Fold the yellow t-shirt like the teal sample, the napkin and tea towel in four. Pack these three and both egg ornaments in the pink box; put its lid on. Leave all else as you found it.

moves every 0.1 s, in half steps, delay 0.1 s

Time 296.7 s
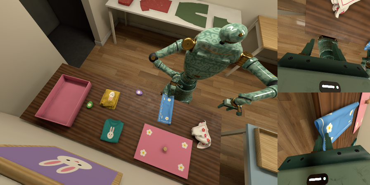C565 R588779371476570433485429432010e544721449 L684730324500600500405501531059e752674348

hold
hold
hold
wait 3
R501494502504500499500
R501484502509500499500
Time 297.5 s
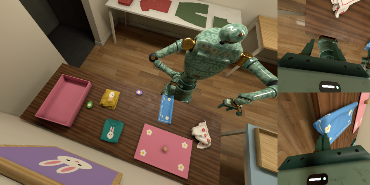C565 R588779371476570432485428432002e544721449 L684730325500600500405501531059e752674348

R500476500509500497500
R499474498509500497500
R499472498509500497500
R499470496509500497500
R499470496514500496500
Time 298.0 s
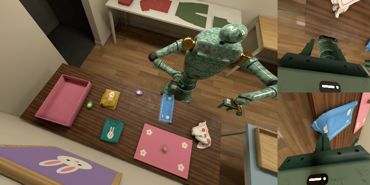C565 R588773371478576439483435426002e543718448 L684730324501600500405501531059e752674348

R499468496519500493500
R498466493519500491500
R497464489521500494500
R498464487521500494500
R498460485521500494500
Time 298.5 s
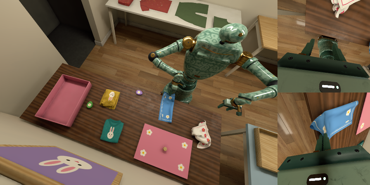C565 R587764369483586452480449416002e541712443 L684730325501600500405501531059e752674348

R496458484521500494500
R495458484519502491500
R496456480519502491500
R496456480519500493500
R499470489
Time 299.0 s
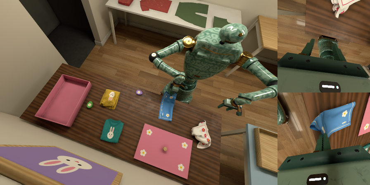C565 R586752364489594469477467409002e542705434 L684730325501600500405501531059e752674348

R499488498504500499500
hold
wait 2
R502500501
B501500500
B503500500
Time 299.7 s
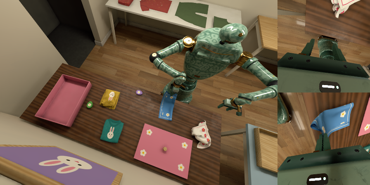C565 R586750363490596472476470407002e542702431 L684730324501600500405501531059e752674348

B507501500
B511501500
B515501500
B518501499
B520501499
